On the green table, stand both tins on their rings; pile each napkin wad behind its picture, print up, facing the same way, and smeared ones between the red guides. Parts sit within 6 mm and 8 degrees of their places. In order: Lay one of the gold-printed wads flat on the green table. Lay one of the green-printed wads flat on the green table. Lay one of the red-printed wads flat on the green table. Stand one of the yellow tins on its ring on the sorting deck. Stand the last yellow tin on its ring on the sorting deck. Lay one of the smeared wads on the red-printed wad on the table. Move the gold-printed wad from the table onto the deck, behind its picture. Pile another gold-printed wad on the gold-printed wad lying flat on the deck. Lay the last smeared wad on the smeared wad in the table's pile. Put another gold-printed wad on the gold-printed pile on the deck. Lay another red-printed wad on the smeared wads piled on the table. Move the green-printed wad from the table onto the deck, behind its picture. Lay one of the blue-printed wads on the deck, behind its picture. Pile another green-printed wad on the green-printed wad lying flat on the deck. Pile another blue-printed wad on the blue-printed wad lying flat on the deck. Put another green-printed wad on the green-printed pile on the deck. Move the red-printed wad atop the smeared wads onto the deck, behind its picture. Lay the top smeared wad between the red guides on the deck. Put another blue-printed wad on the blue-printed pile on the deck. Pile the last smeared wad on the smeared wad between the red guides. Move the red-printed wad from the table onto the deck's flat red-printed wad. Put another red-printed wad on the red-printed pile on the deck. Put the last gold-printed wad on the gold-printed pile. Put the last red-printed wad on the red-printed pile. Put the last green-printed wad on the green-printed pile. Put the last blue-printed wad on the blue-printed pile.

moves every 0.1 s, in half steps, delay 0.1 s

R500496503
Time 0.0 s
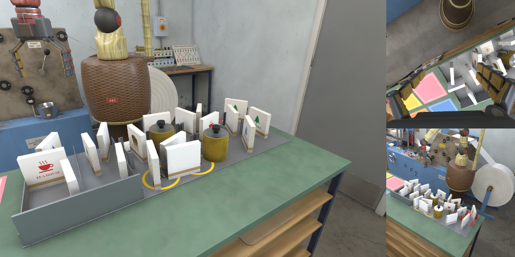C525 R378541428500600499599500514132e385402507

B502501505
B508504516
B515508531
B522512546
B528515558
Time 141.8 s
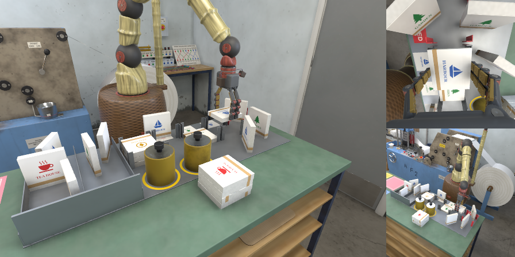C525 R538590475501600500555500416103e468449508

R497540500500502500500
R497548500
R498552501
R494550502
R496542501
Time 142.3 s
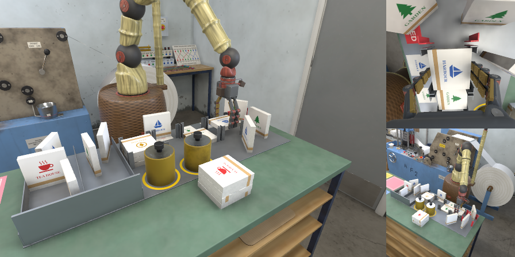C525 R538602475500600500554500416103e474455505

R497530500499500498529
R498518501
R497508503
hold
hold
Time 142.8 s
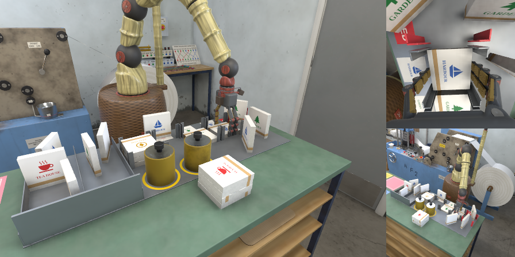C525 R538610475500600500554500416106e478459504

hold
hold
hold
hold
R497488500
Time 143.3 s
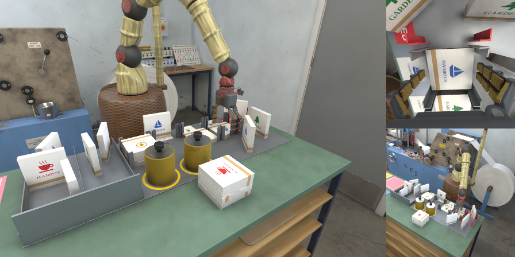C525 R538610475501600500554500416132e478459504

R497476500
R498444501500496500500
R498412504502492499492
R501390507503478497500
R503390513507460497500
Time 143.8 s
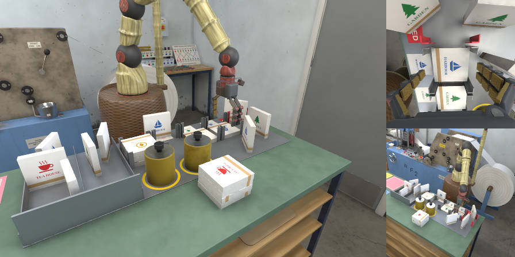C525 R538597476502600500558499418132e472453506

R508418519511438494500
R513452526512420490500
R514480527513414487500
R514488527510414484500
R511492527511416481500
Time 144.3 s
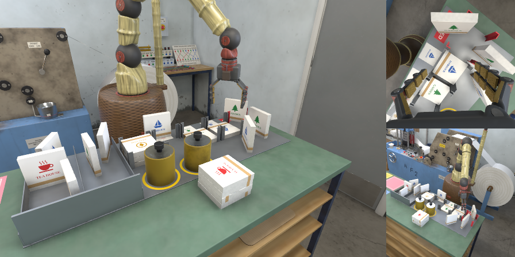C525 R541582481506599511596497471124e464446510

R510490528509416480500
R511492527507416477500
R511492527507418474500
R511492527506420472500
R511492527504420471500
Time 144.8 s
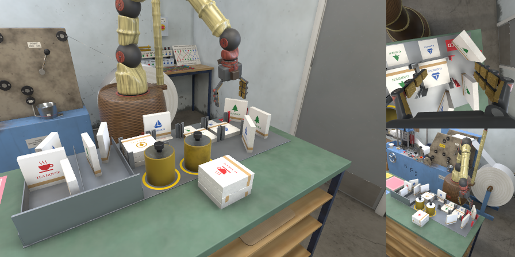C525 R545580489512596525585477547124e464447509

R511494527505420468500
R510494525504420466500
R510492525501422463500
R510492528501424460500
R511490527500426459500
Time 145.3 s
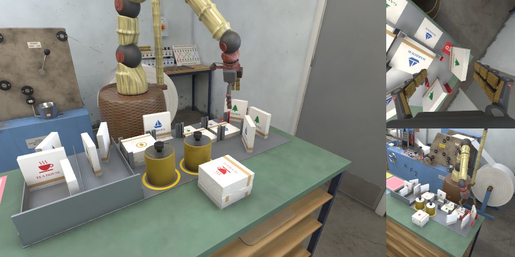C525 R549579496518591538520459589124e464449508

R511490527498426456500
R511492527496426454500
R511492527495428453500
R511492527495428450500
R511492527494430448500
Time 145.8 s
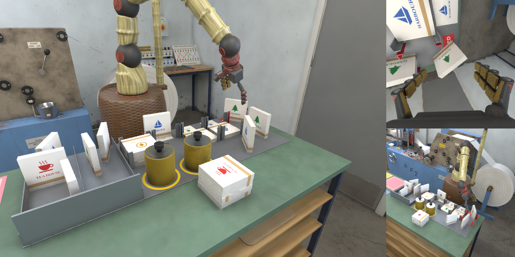C525 R553578503524583550443470577124e465453507

R509492524495438453500
R505492519496452460500
R502494512497470474500
R501494507499486486500
hold
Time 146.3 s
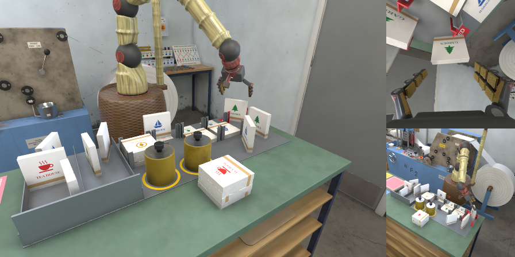C525 R555576508527577558410500543124e465456507

hold
R497496500500500500500
hold
hold
R498500501
R498506501500498500500
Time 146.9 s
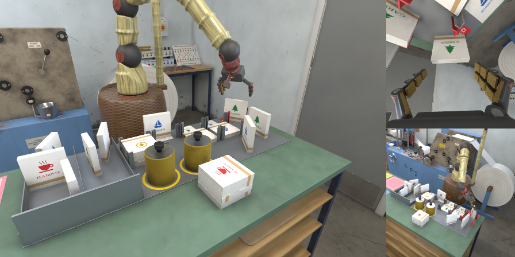C525 R556577508528577558409501542124e465456507

R498520501
R498536501
R497552503
R496564501
R496570501
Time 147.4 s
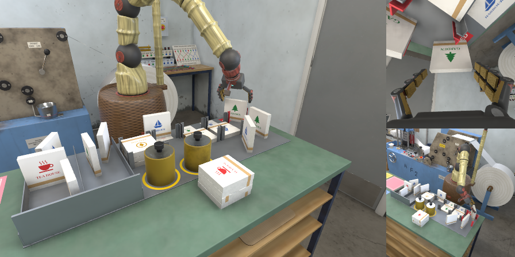C525 R556587508527577559409500541124e469461505

R497566500
R496556501
R496542501500502500460
R496526501500502500460
R496512501499500498460
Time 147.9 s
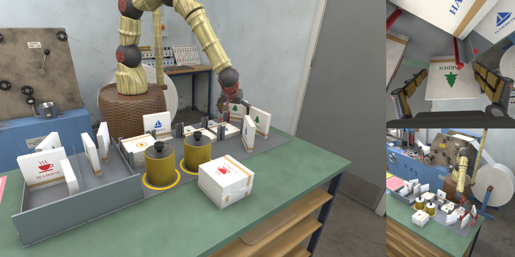C525 R556603508527576559409500542124e476470501

R497500500499500498500
hold
R498496501500500500460
R498496501500500500460
R498498501500500500490
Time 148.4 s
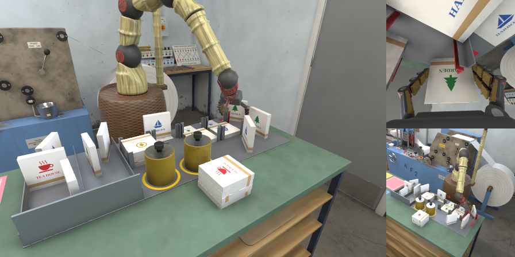C525 R556604508527576559409500541111e477471501

R497498500500500500490
R497498500500500500490
R497498500500500500490
R497498500500500500490
R497498503500500500490
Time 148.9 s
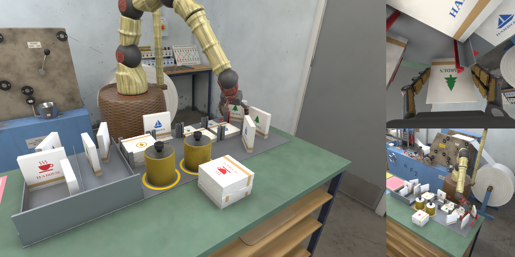C525 R556604508527576559409500541106e477471500

hold
R497498503500500500490
R497498500500500500490
R497500500500500500490
R498498501
R497492503
